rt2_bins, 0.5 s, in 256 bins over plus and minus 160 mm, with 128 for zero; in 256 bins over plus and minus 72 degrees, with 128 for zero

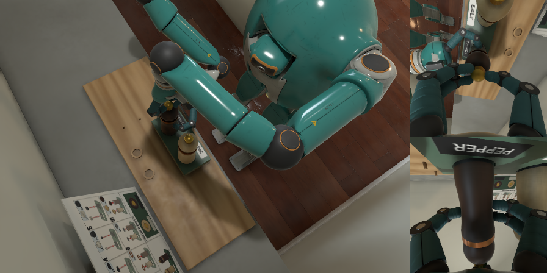R 476 -7 102, 93 25 -26, -25 97 1, 44, tips 0 -33 131, 12 28 130, -12 28 130. L 467 -10 202, 0 0 -100, 99 17 0, 17, tips 0 18 129, 12 -16 131, -12 -16 131. Base. Camera 647 326 1010, -25 -24 -94, -84 54 9

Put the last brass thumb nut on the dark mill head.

0 128 128 125 128 128 128 196 128 128 128 128 128 128 128 128 128 128 128 119 128 128 128 252 128 128 128 128 128 128 128 128 128 128 128 128
